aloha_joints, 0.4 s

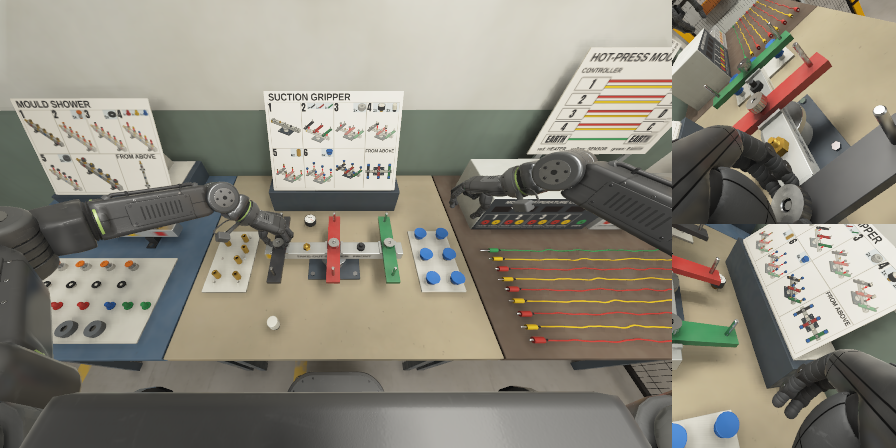R joints 75 76 -81 103 96 -50 -18, 508 -329 222, 0 0 -100, 77 64 0, 40, tips 13 13 105, 20 65 106, 5 65 105, -9 34 55, -18 33 50. L joints 80 53 -104 98 111 -44 -55, 473 163 118, 0 3 -100, -8 100 3, 23, tips 14 -23 104, 21 -58 105, 5 -58 104, -8 -33 49, -17 -34 44. Torso joints 807. Base. Head 0 52. Camera 127 -1 650, 61 0 -79, 0 -100 0
[1.401, 0.926, -1.819, 1.717, 1.939, -0.765, -0.966, 0.28, 0.014, -0.023, 0.104, 0.021, -0.058, 0.105, 0.005, -0.058, 0.104, -0.008, -0.033, 0.049, -0.017, -0.034, 0.044, 1.304, 1.335, -1.410, 1.792, 1.684, -0.867, -0.320, 0.49, 0.013, 0.013, 0.105, 0.020, 0.065, 0.106, 0.005, 0.065, 0.105, -0.009, 0.034, 0.055, -0.018, 0.033, 0.050, 0.807, 0.000, 0.000, 0.000, -0.002, 0.909]

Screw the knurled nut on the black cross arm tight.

[1.386, 0.769, -1.768, 1.469, 2.161, -1.167, -1.600, 0.10, 0.013, -0.036, 0.101, 0.020, -0.051, 0.103, 0.005, -0.052, 0.102, -0.008, -0.034, 0.048, -0.018, -0.035, 0.043, 1.308, 1.337, -1.407, 1.796, 1.685, -0.871, -0.318, 0.49, 0.013, 0.013, 0.105, 0.020, 0.066, 0.105, 0.005, 0.065, 0.105, -0.009, 0.034, 0.055, -0.017, 0.033, 0.050, 0.805, 0.000, 0.000, 0.000, 0.001, 0.907]
